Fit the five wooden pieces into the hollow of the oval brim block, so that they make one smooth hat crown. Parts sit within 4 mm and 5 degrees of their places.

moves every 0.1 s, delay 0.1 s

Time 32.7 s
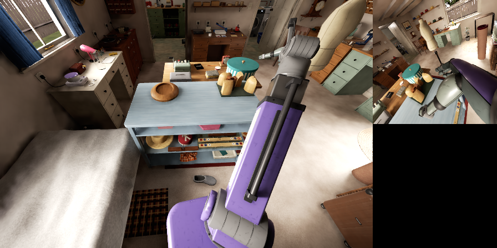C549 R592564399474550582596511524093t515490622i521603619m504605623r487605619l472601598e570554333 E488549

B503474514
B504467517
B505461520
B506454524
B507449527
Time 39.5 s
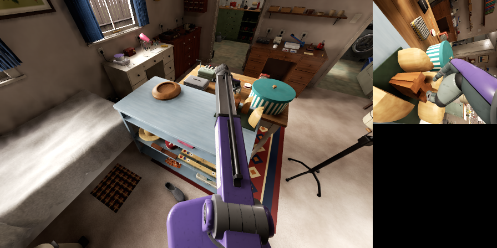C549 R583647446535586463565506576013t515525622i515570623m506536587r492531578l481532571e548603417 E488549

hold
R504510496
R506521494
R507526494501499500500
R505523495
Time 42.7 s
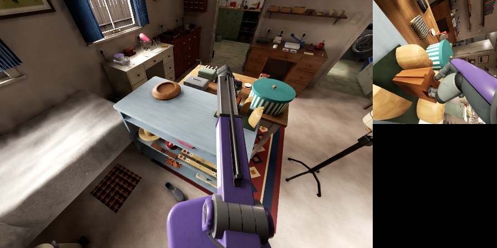C549 R586648444535586464564506577000t515535622i516563622m507532571r492528565l483531557e550604414 E488549

R490493509m500501498r500501498
R480489519
R469492530500498500500
R462498535500494500500
R457502531500486500500
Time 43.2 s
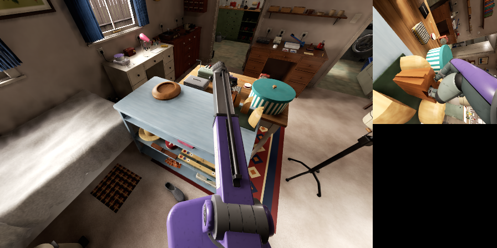C549 R575646456537586465561506579000t515535622i516563622m507533570r492529564l484531557e541602424 E488549

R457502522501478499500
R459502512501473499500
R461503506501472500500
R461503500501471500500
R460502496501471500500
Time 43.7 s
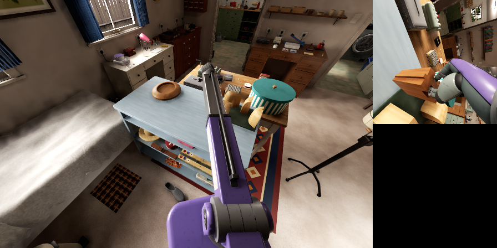C549 R554648464549586485522505598000t516535622i516563622m507533570r492529564l484531557e527604418 E488549

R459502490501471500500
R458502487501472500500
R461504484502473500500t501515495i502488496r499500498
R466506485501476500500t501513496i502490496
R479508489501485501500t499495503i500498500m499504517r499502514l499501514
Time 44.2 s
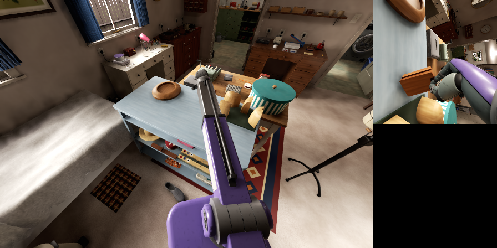C549 R534650459552585510475504597000t516545619i517555621m507533570r492529564l483531556e520607403 E488549

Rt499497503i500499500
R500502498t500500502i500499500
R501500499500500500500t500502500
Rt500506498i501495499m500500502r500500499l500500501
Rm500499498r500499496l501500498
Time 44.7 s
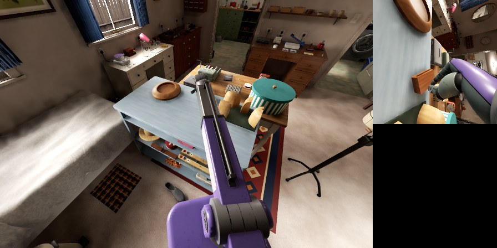C549 R531652459551585513470503595000t516541622i517553620m506536584r491531578l482532570e520608401 E488549

Rt499505498i500497499
Rt499492502i498514502m500502504r499500500l501500498
Rt498466504i498541500m498524524r498511519l499502508
Rt499442496i501563488m498563531r495547539l493524531
Rt499436484i504561476m498582516r496579530l488563531
Rt499455482i506536480m500566499r497586504l485584503
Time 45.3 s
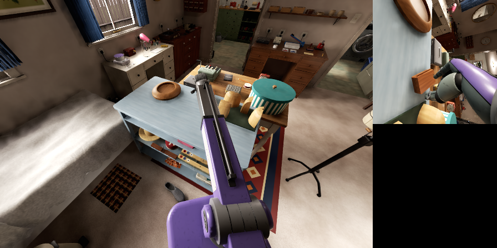C549 R531652459551585513470503595076t515499625i516604618m504576614r488556608l478543590e520608401 E488549

Rt500475484i504516487r501556488l490566482
Ri502505495m500514494l497531479
Rm500509494r501510493l501511488
Rt501499498m500506496l502505493
R502500501501505503500t500502501i500496504m500496504r500497503l503497504
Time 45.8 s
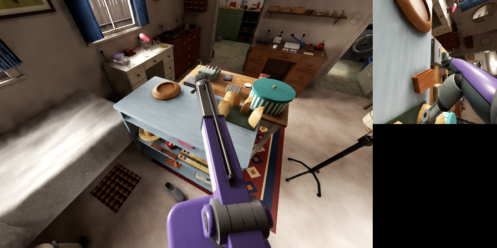C549 R531652459551585513470503595093t515463606i521630599m504630604r487630601l468622580e520608401 E488549

R505501504503514508500t500506504i500492507m500491509r500491508l503492509
R508503507505521513500t500508507i500490509m500488510r500488510l503490511
R509503508506524515500t500510509i500489509m500495504r500495504l501496504
R509504508507525515500t500510507i500496504m500495504r500495504l501498502
R508504507507526514500t500506503i500496503m500497502r500497503l500499502
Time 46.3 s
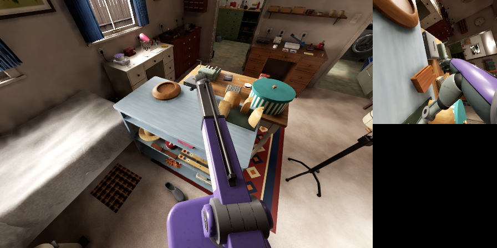C549 R534654461537593506500493600093t515473614i521618610m504620613r488621609l471614588e521610406 E488549

R508504507508526514500t500503501m500497502
R509503507509526514500l500499501
R509503506510526513500i500499501r500499500
R508504506510525513500t500501501i500497502m500498501
R508505506511525513500t500500499i501500500m500499500
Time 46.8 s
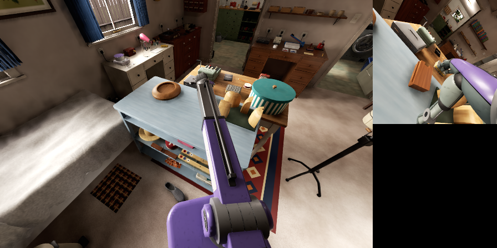C549 R537656465516598509547485587093t515478616i521616612m504617615r488618612l471613590e521613410 E488549

R509505506512525512500m500501500
R508504505513525511500t500500499i500501499m500501500
R507504505514525511500
R507505505515524511500
R508505505515524511500
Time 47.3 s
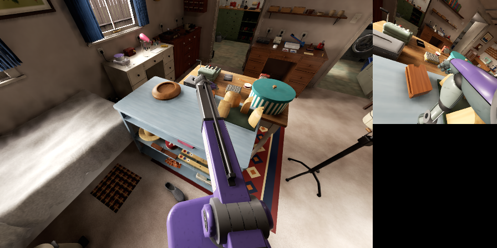C549 R541659469503596527582483554093t514478616i521615612m504617616r488617612l471613590e520618413 E488549

R508506505516524511500
R507505505517524510500
R506505505518523509500
R506506505518523509500
R506506504517522509500
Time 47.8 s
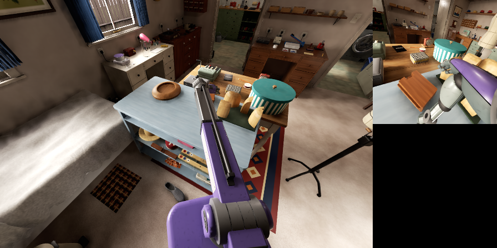C549 R544662473503585553599490511093t514478616i521615612m504617616r488617612l471613590e517625416 E488549

R505505504516519508500
R504503503512514505500
hold
hold
hold
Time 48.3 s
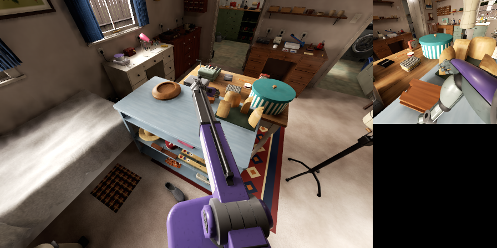C549 R546664476511573567599499485093t514478616i521615612m504617616r488617612l471613590e516629418 E488549

R501508504
R503517509
R503522512
R503522512
R502521511
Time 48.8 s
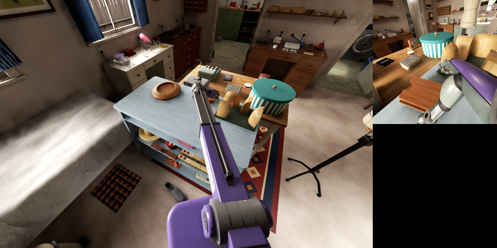C549 R547671479511573567599499486093t514478616i521615612m504617616r488617612l471613590e516636423 E488549

R503521511
R503521511
R502519510
R501511506
R501504501
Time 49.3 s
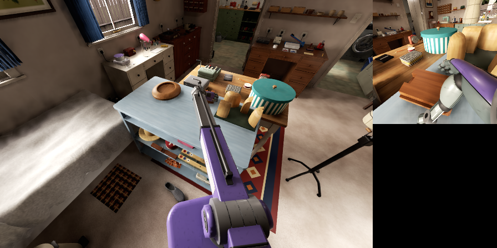C549 R548682485510573567599499486093t514478616i521615612m504617616r488617612l471613590e517645428 E488549

hold
hold
hold
Rt501503502i500497502m500496503r500497502l500497503
Rt501505502i500496503m500494503r500495503l500495504
Rt500504502i500496503m500494503r500495503
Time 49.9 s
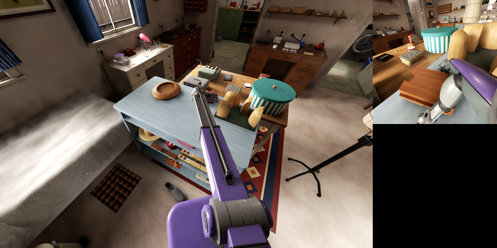C549 R548683486510573567599499486093t515481617i521613613m504614618r488615614l471610592e517645428 E488549

Rt500503501i500495503m500494503r500496503l500495503
Ri500495503r500496502l500495504
Rt500501501i500495503m500496503r500496503
Rt500502502i500495503m500496503r500495503l500496503
Rt500503502i500495502m500495501r499500500l501495503
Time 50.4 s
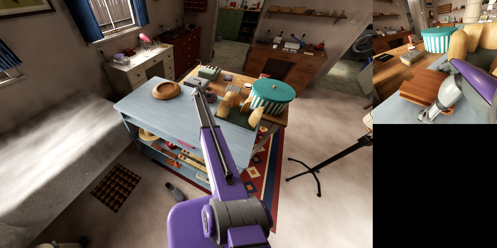C549 R548683486510573567599499486093t515484619i521605618m504606623r488609618l471602598e517645428 E488549

R500499500t500504502i500495502m500494501r500501499
Rt500505502i500496501m500495500l500497502
Rt500505502m500495500l500499500
Rt500504501m500495500l500501500
Rt500504500i500501500m500495500
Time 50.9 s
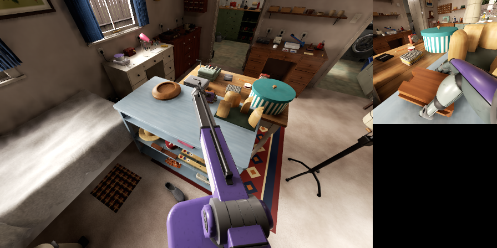C549 R548683486510573567599499486093t515491622i521600620m504599623r488610617l472600599e517645428 E488549

Rt500499500m499500500
hold
Ri500499500
Ri500496501m501500500
Ri500499500
Ri500501500
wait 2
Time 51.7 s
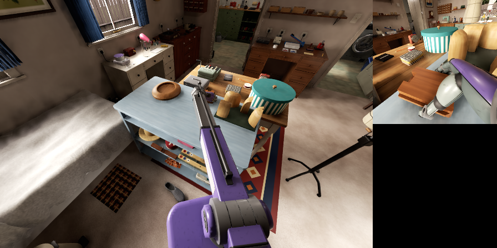C549 R548683486510573567599499486093t515489622i521600620m504599623r488610617l472600599e517645429 E488549

Ri500499500
Ri500496501
Ri500497501
Ri500501500
Rt500507501i500503499m500498500r500498501
Rt501521503i500497501m500494501r500497501l500499500
Rt501536501i500487503m500489501r500495502l500499501
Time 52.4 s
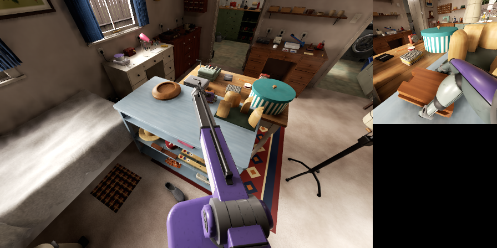C549 R548683486510573567599499486093t515491622i521600620m504599623r488609617l472600599e517645429 E488549

R501493499t501537500i500485503m500486500r500496502l500501499
R501484499i499484503m500484500r500497501l500503498
R501476499t501535499r500496501l500501500
R500473499i499487502r500495502l500499501
R500478499m502484500r500493502
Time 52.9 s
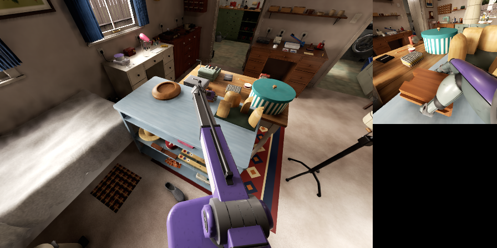C549 R548676486510574567599499486088t515495623i521597621m503599623r488606619l472601599e517638428 E488549

hold
hold
Ri499489502r500496501l500499501
hold
R499497497501498500500
R494492491501491500500t499535499i499488502m502484500r500495501l500499501
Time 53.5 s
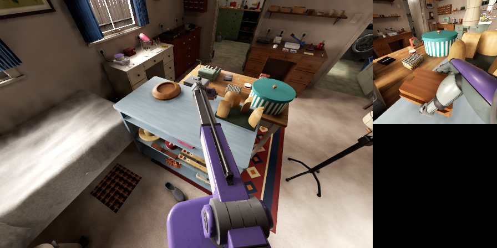C549 R548673486510574567599499486088t516495623i521597621m503599623r488604619l471600600e517636428 E488549

R488487485501483500500
R484489479501477500500
R481496477501473499500
R480501476501472499500
R479501476502471500500
